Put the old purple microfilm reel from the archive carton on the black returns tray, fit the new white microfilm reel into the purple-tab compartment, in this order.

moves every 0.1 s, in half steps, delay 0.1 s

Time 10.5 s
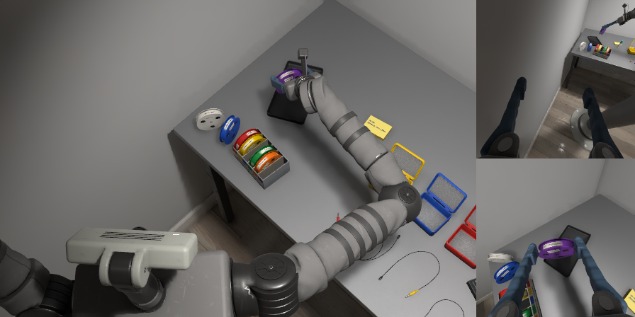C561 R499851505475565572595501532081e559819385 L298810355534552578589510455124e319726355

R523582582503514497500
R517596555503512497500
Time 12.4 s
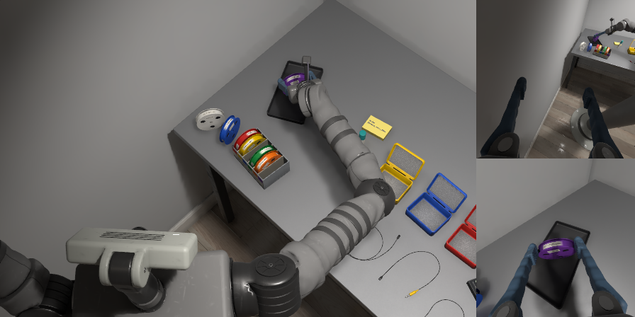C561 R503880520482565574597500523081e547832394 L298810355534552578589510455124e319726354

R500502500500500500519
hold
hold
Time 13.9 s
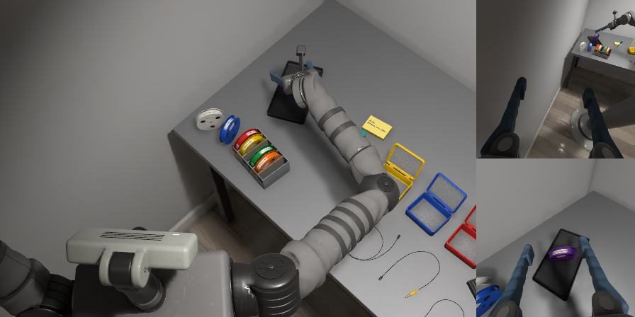C561 R498864517483565574597499523100e549826395 L298810355534552578589510455124e319726354

R378492452499500490500
R372504449499500490500
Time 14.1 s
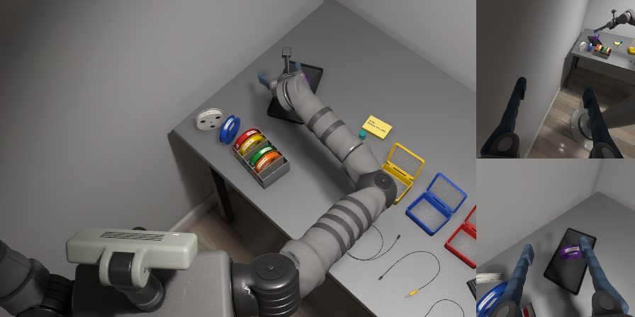C561 R489862514485565574597496523100e547826397 L298810355534552578589510455124e319726354

R371504450499502490500e451494542
R369506449499500490500e449454554
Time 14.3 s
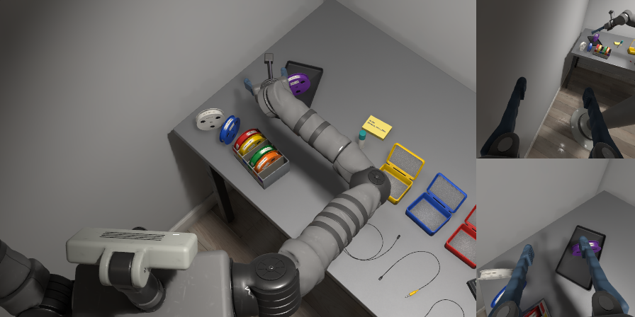C561 R478863509487566574597493523100e544826399 L298810355534552578589510455124e319726355

R369506449499500490500e445410567
R371506447498500489500e432384570
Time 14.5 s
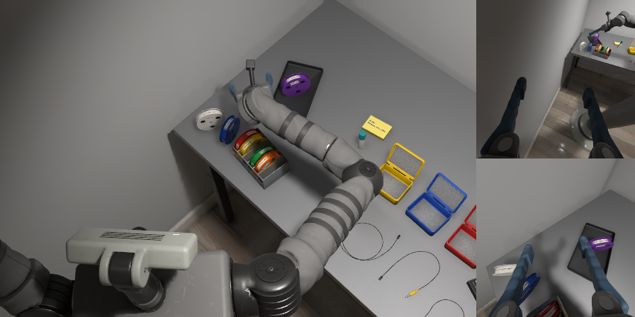C561 R466863505489566574597490523100e540824403 L298810355534552578589510455124e319726355

R376508448498502489500e415382570
R381508449498502489500e399396565
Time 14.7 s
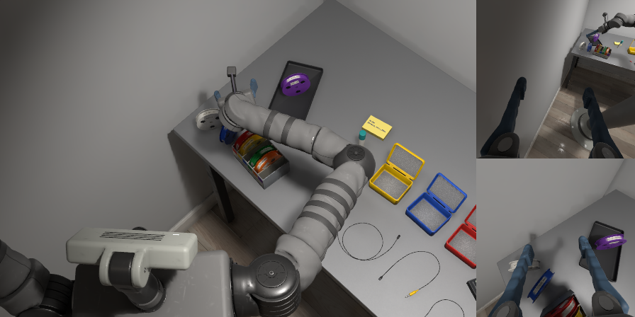C561 R455864501491567574597487523100e535815409 L298810355534552578589510455124e319726355

R385508451498500489500e393418554
R400506459498500491500e402444541
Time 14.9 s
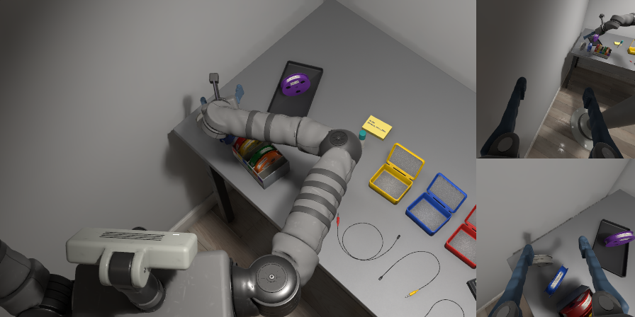C561 R445864497494567574596484522100e527806415 L298810355534552578589510455124e319726355

R421504467499500493500e418464529
R449504479499500496500e445474517
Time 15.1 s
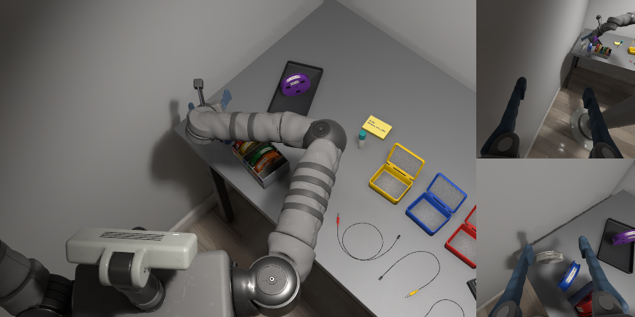C561 R437865493495567574596482522100e518801419 L298810355534552578589510455124e319726355

R471502489e466478510
R487502495499500499500e483480505
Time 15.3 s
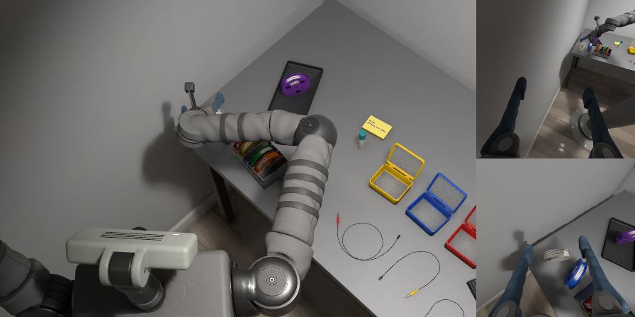C561 R433865492497567574596481522100e513798421 L298810355534552578589510455124e319726355

R494500497e489480502
Re493482501
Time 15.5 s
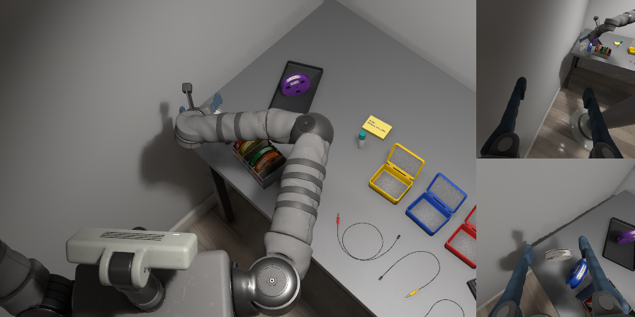C561 R432865491497568574596480522100e511796422 L298810355534552578589510455124e319726355

hold
hold
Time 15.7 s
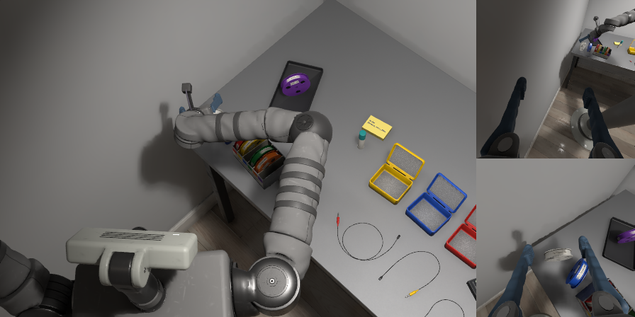C561 R431865491497568574595480522100e510795422 L298810355534552578589510455124e319726354

hold
hold
R503518500e499504501
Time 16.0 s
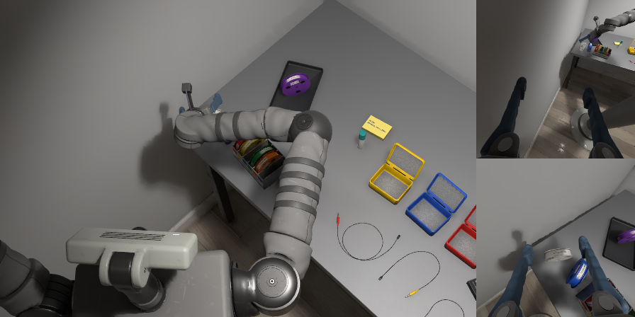C561 R431865491497568573595480522100e510794422 L298810355534552578589510455124e319726354

R506536500
R507554502500498500500
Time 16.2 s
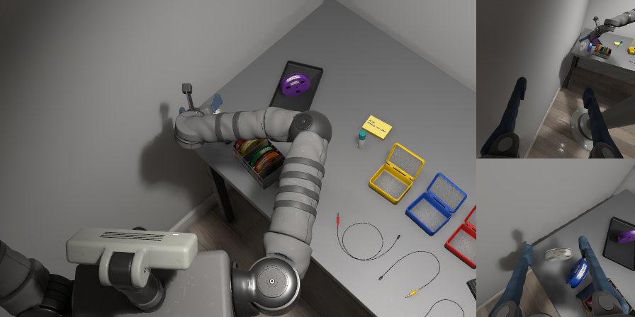C561 R432866491497568573595480522100e510794422 L298810355534552578589510455124e319726354

R508562500e499526501
R508556500500498500500e494514503
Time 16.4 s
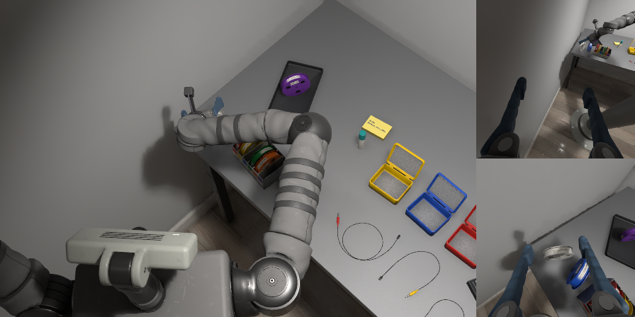C561 R432871491496568573595480523100e510796422 L298810355534552578589510455124e319726354

R508546500e491502502
R507536502e491498502
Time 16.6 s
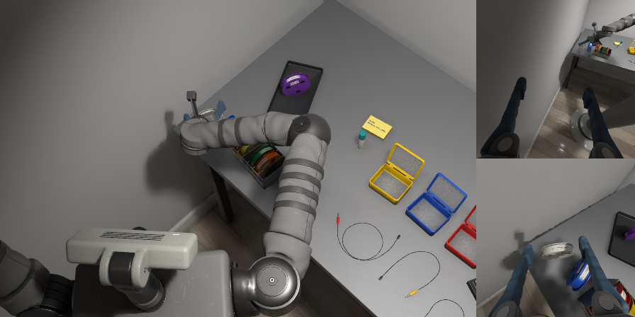C561 R433876491496568573595480523100e509798422 L298810355534552578589510455124e319726354

R507528502e491496502
R503520500e493498501
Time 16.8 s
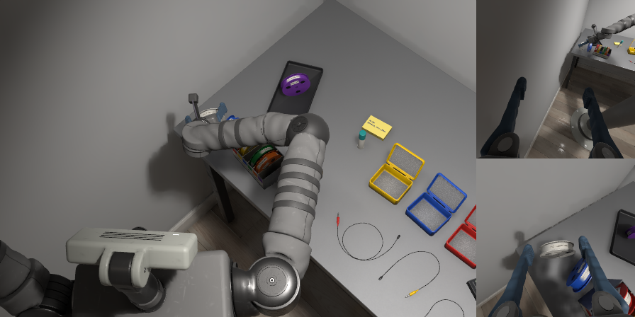C561 R434879491496568573595480523100e508798422 L298810355534552578589510455124e319726354

R503512500e494498503
R500506500
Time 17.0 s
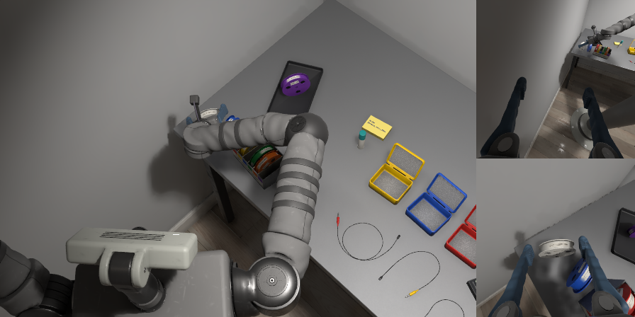C561 R434881491496568573595480523100e508798422 L298810355534552578589510455124e319726354

hold
hold
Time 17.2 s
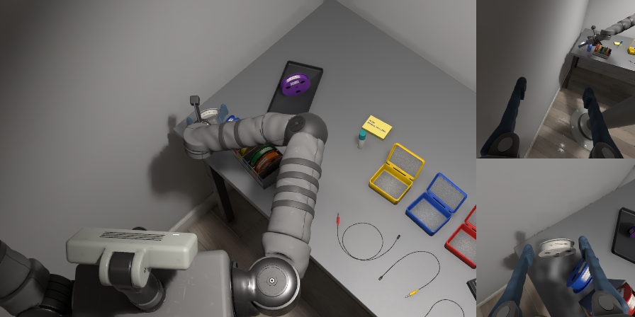C561 R434881491496568573595480523100e507798422 L298810355534552578589510455124e319726354

hold
R500500500500500500474
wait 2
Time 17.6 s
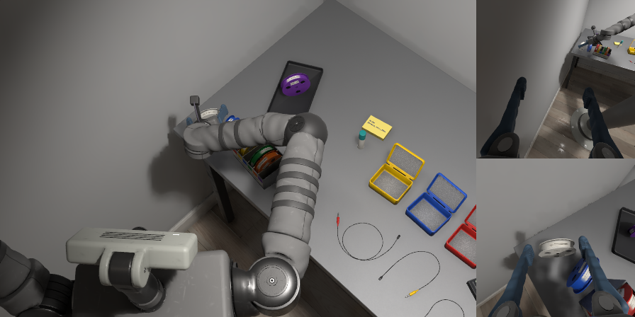C561 R434881491496568573595480523100e507798422 L298810355534552578589510455124e319726354

hold
hold
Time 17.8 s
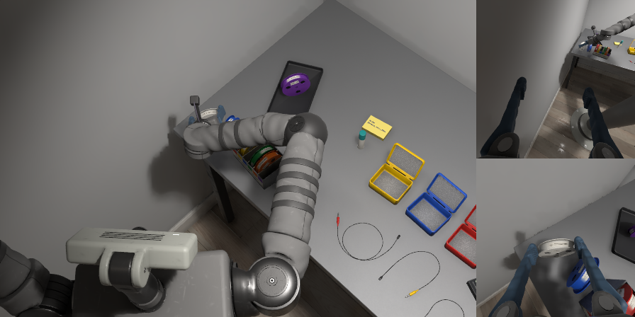C561 R434881491496568573595480523081e507798422 L298810355534552578589510455124e319726354

hold
hold
R500500500500500500504
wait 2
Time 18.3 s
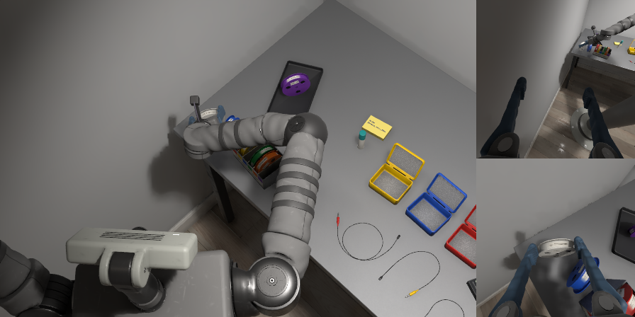C561 R434881491496568573595480523081e507798422 L298810355534552578589510455124e319726354

hold
hold
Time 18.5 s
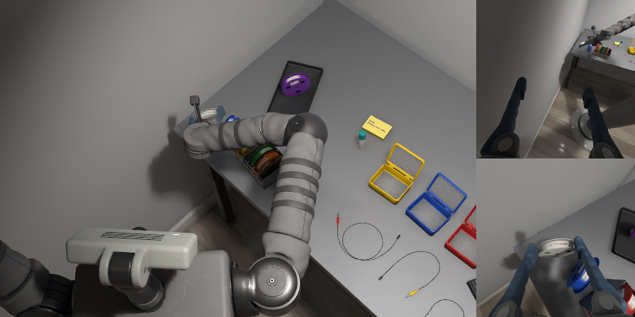C561 R434881491496568573595480523081e507798422 L298810355534552578589510455124e319726354

hold
R500474500
R500446500
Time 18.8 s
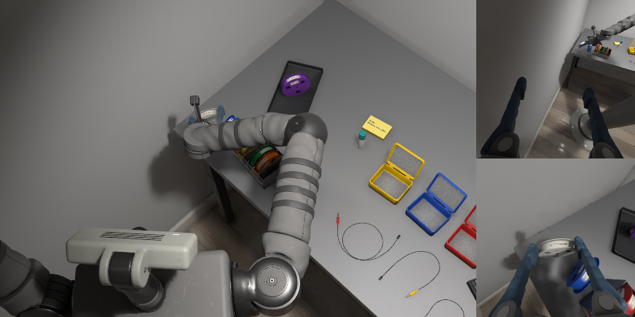C561 R434881491496568573595480523081e507798422 L298810355534552578589510455124e319726354

R500408500
R504384496
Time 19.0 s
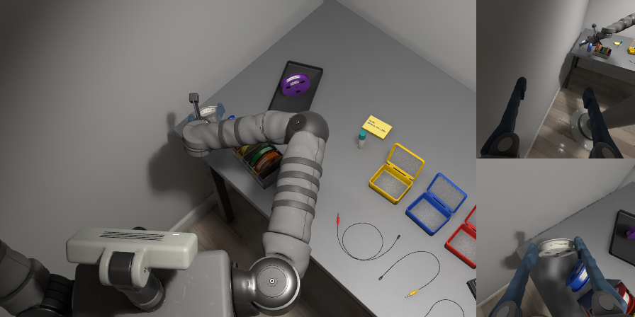C561 R434876492496568573595480524081e508796422 L298810355534552578589510455124e319726354

R515372487499496501500e541416476
R531376472497492503500e563418465
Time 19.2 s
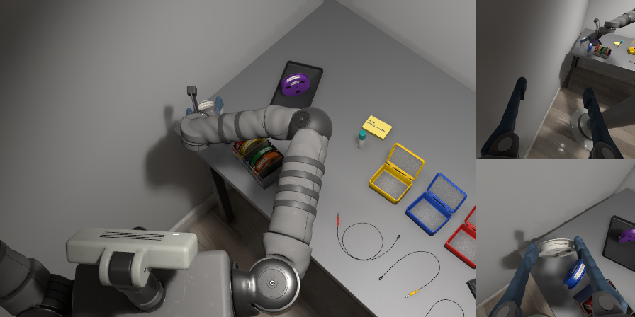C561 R434866491496568573595481524081e510790421 L298810355534552578589510455124e319726354

R553400452497488506500
R574428433495484507500
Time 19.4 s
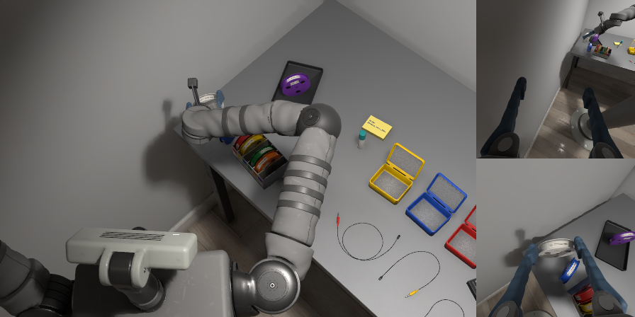C561 R437856489493568573595482526081e514783419 L298810355534552578589510455124e319726354

R589464419495480510500
R598488411495478510500
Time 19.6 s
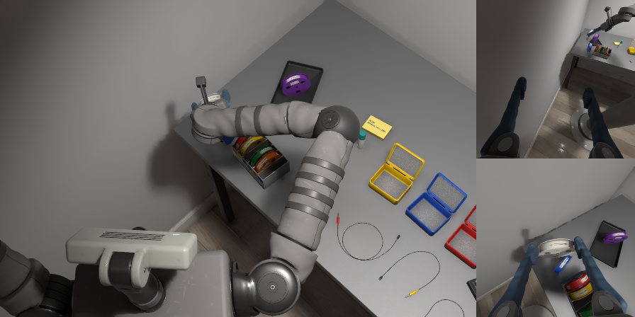C561 R443850483488569572594484531081e524779414 L298810355534552578589510455124e319726354

R599504407494476511500e651524395
R601510406494476511500e644530379
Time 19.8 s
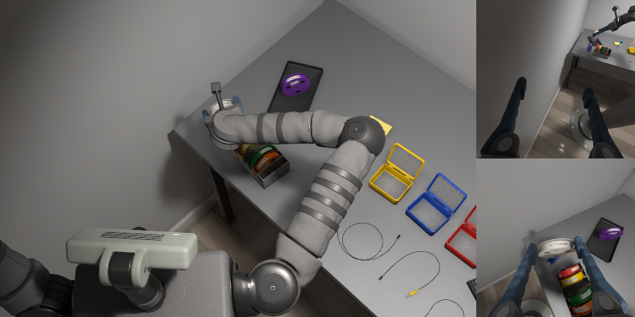C561 R452849475482569570592487537081e536779407 L298810355534552578589510455124e319726354

R602512404494476511500
R602514404494476511500
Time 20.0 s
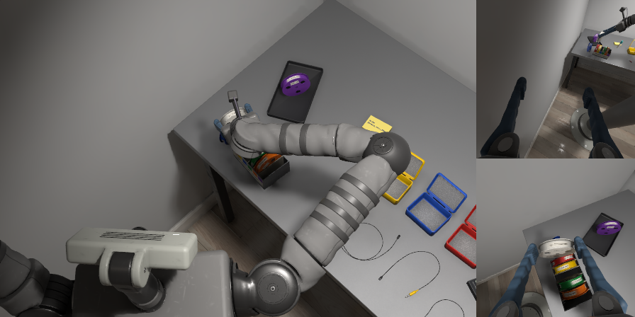C561 R460850467475570567589490544081e549782397 L298810355534552578589510455124e319726354

R601514406494476511500
R595512408495476510500
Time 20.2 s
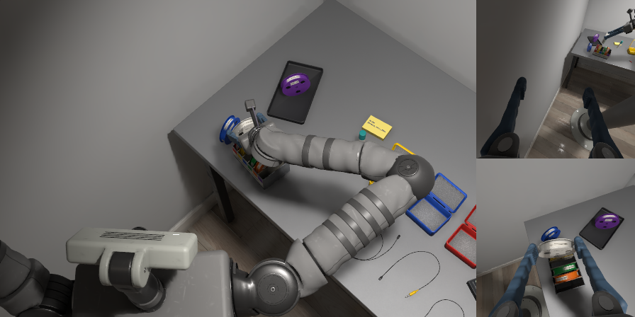C561 R469851459468570564587494550081e560785385 L298810355534552578589510455124e319726354

R582510420495480510500
R564508436495484507500
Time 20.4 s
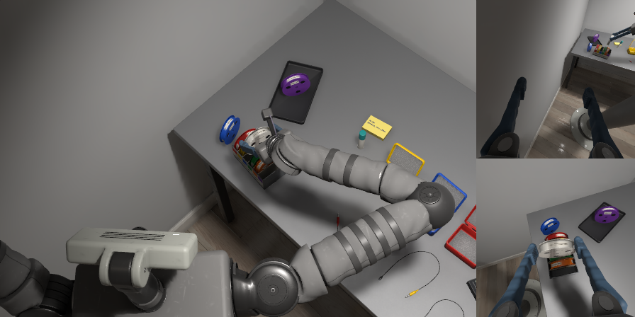C561 R477852452462570561583497556081e569790371 L298810355534552578589510455124e319726354

R542506459497490506500
R524504478
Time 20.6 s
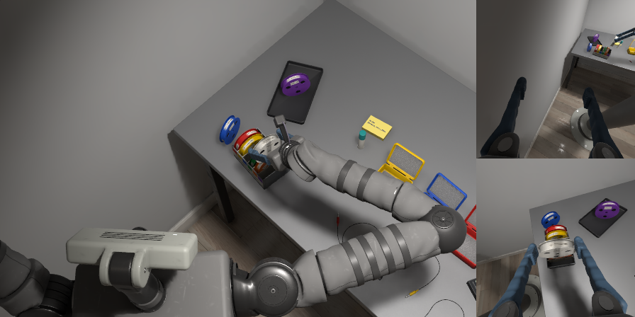C561 R482852447458570558581499559081e574795359 L298810355534552578589510455124e319726354

R510502491
R504500496500498500500
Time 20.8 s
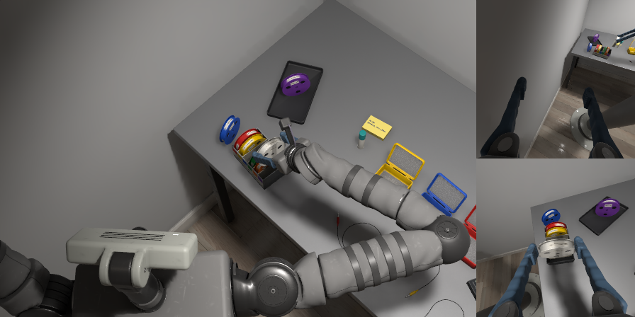C561 R483853445457569557580500560081e575797354 L298810355534552578589510455124e319726354

hold
hold
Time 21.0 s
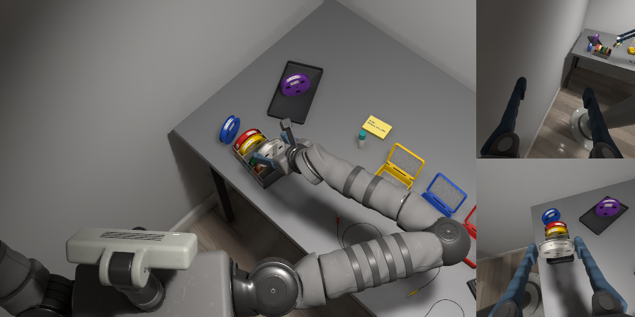C561 R484853445456569557580500561081e575798354 L298810355534552578589510455124e319726354

hold
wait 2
R500520500
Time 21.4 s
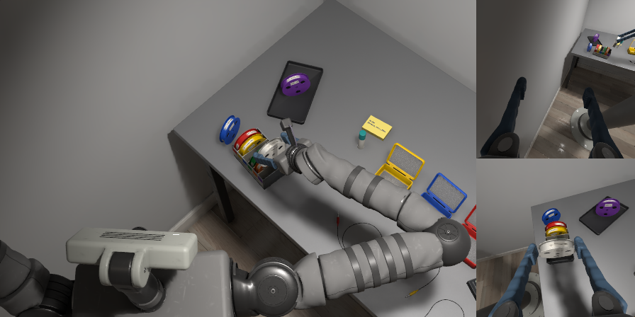C561 R484853445456569557579500561081e575798353 L298810355534552578589510455124e319726354

R500540500
R500554500
